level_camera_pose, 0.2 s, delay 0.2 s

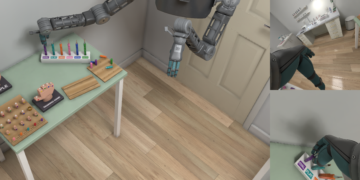R -464 1410 1549, 3 100 -9, -32 9 94, 9, tips 10 35 123, 25 59 125, 6 60 125, -10 43 55. L 282 1233 1227, 0 100 0, 19 0 98, 96, tips 15 12 123, 21 -106 124, 4 -106 125, -13 -107 122. Base. Camera 2301, 5 76 65, 100 -7 0
R384853637503600491468509594009t500500500i500500500m500500500r500500500 L571808557500600500519500598096t500500500i500500500m500500500r500500500 B500500500

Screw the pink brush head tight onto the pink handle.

R384844637503600491467509594017t503495501i500503500m500502500r500499505
